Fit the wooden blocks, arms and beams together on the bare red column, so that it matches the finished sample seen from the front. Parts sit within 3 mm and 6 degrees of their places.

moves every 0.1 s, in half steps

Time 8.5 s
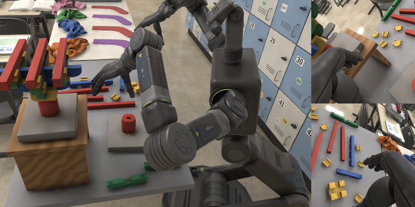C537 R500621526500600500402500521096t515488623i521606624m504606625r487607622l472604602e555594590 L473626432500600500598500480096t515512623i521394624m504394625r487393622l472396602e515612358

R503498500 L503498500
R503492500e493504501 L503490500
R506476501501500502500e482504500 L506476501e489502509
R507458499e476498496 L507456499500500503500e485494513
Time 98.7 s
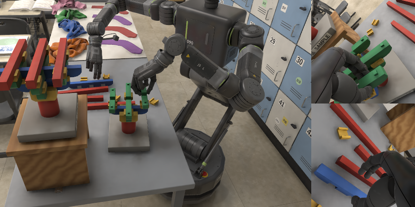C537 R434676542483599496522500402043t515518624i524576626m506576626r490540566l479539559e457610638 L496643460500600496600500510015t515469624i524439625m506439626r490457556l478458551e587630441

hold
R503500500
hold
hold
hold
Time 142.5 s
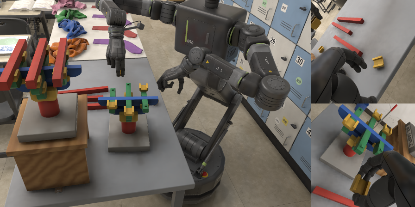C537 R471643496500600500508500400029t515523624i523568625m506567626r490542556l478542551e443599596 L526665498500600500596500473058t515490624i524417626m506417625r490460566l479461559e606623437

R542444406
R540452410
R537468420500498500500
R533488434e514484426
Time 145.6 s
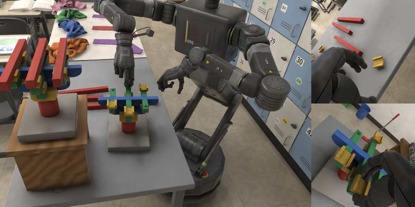C537 R480642475497600499513499401030t515523624i523568625m506567626r490542556l478542551e445594570 L526665498500600500596500473058t515490624i524417626m506417625r490460566l479461559e606623437

R501500502i500501500m500501500
R501500502t500499500i500502500m500502500
Rt500499500i500503500m500503500
R501494502t500498500i500503500m500503500
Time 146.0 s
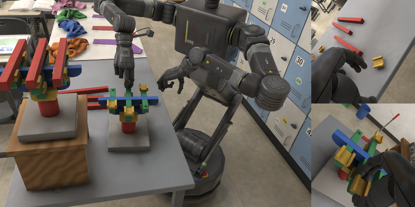C537 R480642475497600499513499401034t514521625i524570625m506569626r490542556l478542551e445595570 L526665498500600500596500473058t515490624i524417626m506417625r490460566l479461559e606623437

R501480504t500492500i500508500m500510500r500500503l500499503
R499462508t500494500i500508500m500509499r500499504
R493444514r500497504l501498506
R485436520r500499505l500499503
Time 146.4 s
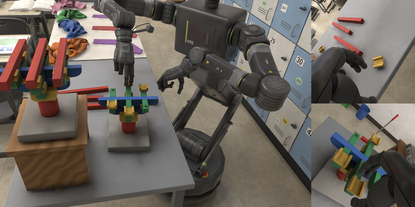C537 R480637476497600499513499401049t514515625i524578625m506579625r490541560l478540554e445593572 L526665498500600500596500473058t515490624i524417626m506417625r490460566l479461559e606623437

R465462527498502501500r500499505l500500503e497486534
R443504532500504503500l500500502e492504540
R421544521501504504500
R410558504499506506500r500500502
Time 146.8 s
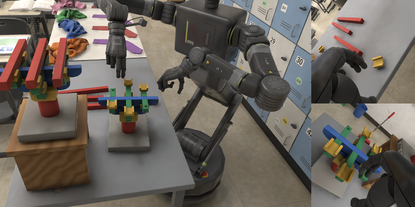C537 R472633480496600499511499401050t514514625i524579625m506579625r490540565l478540558e444593579 L527665498500600500596500473058t515490624i524417626m506417625r490460566l479461559e606624437

R400562486499506506500l501500501
R397552476501506507500
R395544467501506507500
R395538465499508508500l500499501e502522467
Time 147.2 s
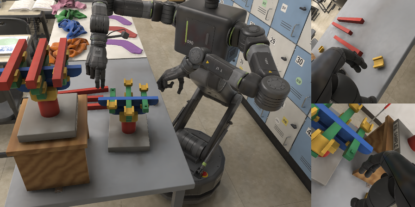C537 R453645477493600500507500400050t514514625i524579625m506579625r490540566l479540559e443599578 L526665498500600500596500473058t515490624i524417626m506417625r490460566l479461559e606624437

R394536463498508507500e504518461
R394536463498506507500e507520458
R397538463499506508500
R401546462499506508500
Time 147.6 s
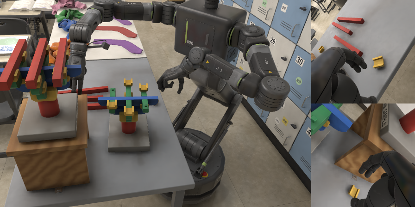C537 R429653469488599500502500400050t514514625i524579625m506579625r490540566l479539560e444604570 L526665498500600500596500473058t515490624i524417626m506417625r490460566l479461559e606624437

R414564462499508508500
R431578464499508506500
R455586470499506506500
R475584476499504506500
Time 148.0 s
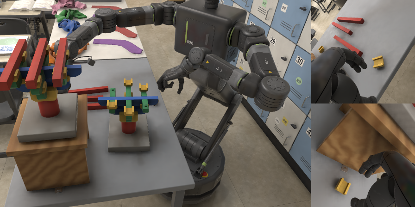C537 R415666463485599501498501400050t514514625i524579625m506579625r490540566l479539560e448613558 L526665498500600500596500473058t515490624i524417626m506417625r490460566l479461559e606624437

R493572482
R501556489e514526476
R503530495
hold
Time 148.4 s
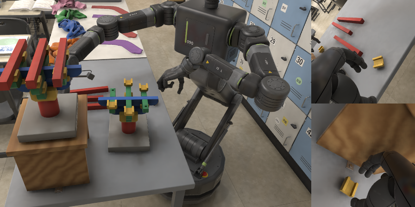C537 R413680460483599501497501400050t514514625i524579625m506579625r490540566l479539560e451618553 L526665498500600500596500473058t515490624i524417626m506417625r490460566l479461559e606624437

R503500500
hold
hold
R501518502t501506500i500494500m500495500 L486506511500508500500
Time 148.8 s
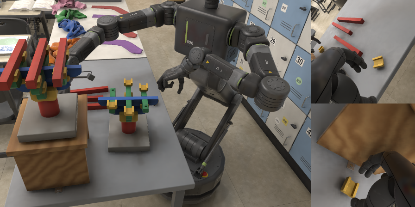C537 R413680460483599501497500400050t514514625i524579625m506579625r490540566l479539560e451619553 L526665498500600500596500473058t515490624i524417626m506417625r490460566l479461559e606624437

R501540502t501511500i500489500m500489500 L468512521500516500500
R501552502t500512500i500488500m500488500 L449522532500526500500
R500540500t500502500i500499500m500499500 L437528537500532500500
R501522502t500507498i500497499m500498499r500500498l500500499 L435536541500536500500
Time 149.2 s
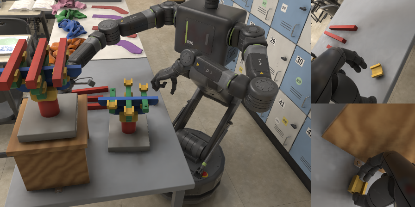C537 R413688459483599501497500400029t515524625i524568626m506569625r490540566l479539560e453623552 L518669503500600500591500459058t515490624i524417626m506417625r490460566l479461559e596626438

Rt500499500i500499500m500499500r500500499l501500500 L439540540500534500500
Rt501505499i500495499m500495499 L456544529501526502500
Rt501508499i499494499m500494499r500501498l501501498 L474542519501516502500e472518513
Rt501510498r500500497l500500497 L491528508
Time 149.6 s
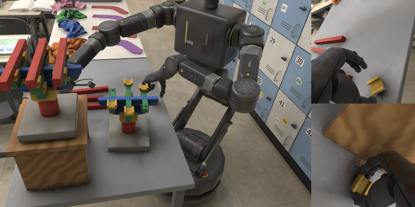C537 R413689459483599500497500400028t515525624i524567625m506569625r490540565l479539559e453624552 L508678509501600500582499443058t515490624i524417626m506417625r490460566l479461559e585631441

R505496503t501511497i499495499
R513484510t500508498i500495499m500496499r500500497l500500498
R527468517t500506498i500495499m500496499r500500497l501501498
R542448525498498501500t500503500i500497500l501501498
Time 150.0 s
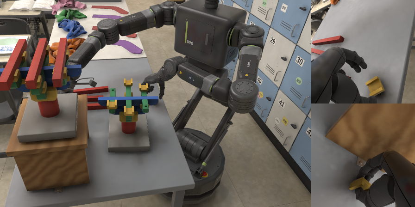C537 R415687461483599501497500400011t516536622i523561624m506562624r490540561l479539556e451622555 L508679509500600500582500442058t515490624i524417626m506417625r490460566l479461559e585631442

R555436529500496500500i500498500r500500497l501501498
R566422533500494500500t500501500m500499500l500500498e473442559
R578414534500494500500t500499501i500499500m500500501r500501497l500500498e478438555
R582406533500494500500t500498501r499501499l500501499e484438550
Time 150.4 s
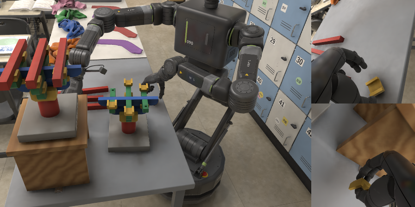C537 R427674467482598499500499400011t516535622i523560624m506562624r490540558l479540553e445612567 L508679509500600500582500442058t515490624i524417626m506417625r490460566l479461559e585631442

R585404528502494499500t500497501i500500501r499502500l500501500e491446539
R585400521502494499500t500497501i500502501m500502501r500501502l500500502e496448524
R584400511502492499500t500497501i500504501m500503501r500500503e500452510
R581398498502492499500r500499503l500499503e506448495
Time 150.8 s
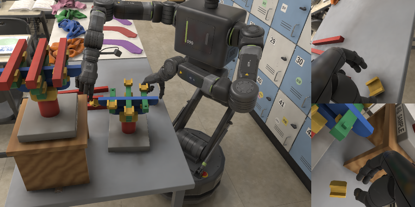C537 R443656471482598499504499400016t515532624i523562625m506563625r490542559l478540554e444602573 L508679509500600500582500442058t515490624i524417626m506417625r490460566l479461559e585631442

R578398485502492499500t500496500i500504500m500503500r500500504l500499504
R577398470t500497500r500500504l500500503
R573412466500494500500m500501500l500500503
R570446468r500500502
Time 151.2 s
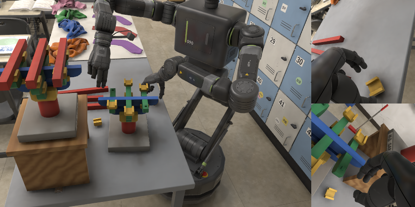C537 R457638467482598498508500400022t515529624i523566625m506566625r490541564l478540558e446593568 L508679509500600500582500442058t515490624i524417626m506417625r490460566l479461559e585631442

R563482479
R548516492r500499501
R528526500r500499501l501499501e502502490
R514522504
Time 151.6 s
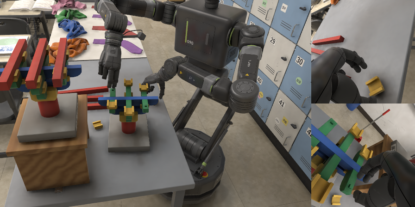C537 R466638464482598498509500400022t515528624i523566625m506566625r490540565l478540559e448591564 L508679509500600500582500442058t515490624i524417626m506417625r490460566l479461559e585631442

R505508503
hold
hold
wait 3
L502498499
